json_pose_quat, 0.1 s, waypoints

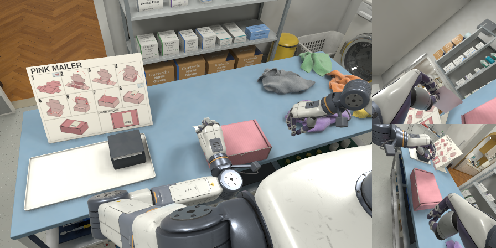R 462 -235 156, 0 0 -100, 61 79 0, 0, tips 14 38 121, 25 49 125, 5 51 126, -10 43 56, -22 42 51. L 526 65 176, 88 6 -47, -47 -3 -88, 0, tips 15 -41 124, 24 -53 125, 7 -53 125, -10 -43 56, -22 -42 51. Base. Camera -34 267 833, 66 -15 -74, -21 -98 1
{"right": {"position": [0.462, -0.235, 0.156], "rotation": [0.001, 0.325, 0.946, -0.001], "gripper": 0.000, "thumb": [0.014, 0.038, 0.121], "index": [0.025, 0.049, 0.125], "middle": [0.005, 0.051, 0.126], "ring": [-0.010, 0.043, 0.056], "little": [-0.022, 0.042, 0.051]}, "left": {"position": [0.526, 0.065, 0.176], "rotation": [0.378, -0.625, 0.586, -0.350], "gripper": 0.000, "thumb": [0.015, -0.041, 0.124], "index": [0.024, -0.053, 0.125], "middle": [0.007, -0.053, 0.125], "ring": [-0.010, -0.043, 0.056], "little": [-0.022, -0.042, 0.051]}, "base": [0.000, 0.000, 0.000]}

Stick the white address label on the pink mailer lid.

{"right": {"position": [0.462, -0.235, 0.155], "rotation": [0.001, 0.325, 0.946, 0.000], "gripper": 0.001, "thumb": [0.019, 0.074, 0.101], "index": [0.019, 0.031, 0.116], "middle": [0.004, 0.032, 0.113], "ring": [-0.010, 0.042, 0.058], "little": [-0.021, 0.040, 0.054]}, "left": {"position": [0.528, -0.014, 0.176], "rotation": [0.369, -0.643, 0.582, -0.334], "gripper": 0.001, "thumb": [0.016, -0.047, 0.121], "index": [0.023, -0.050, 0.123], "middle": [0.006, -0.049, 0.123], "ring": [-0.010, -0.043, 0.055], "little": [-0.021, -0.042, 0.051]}}
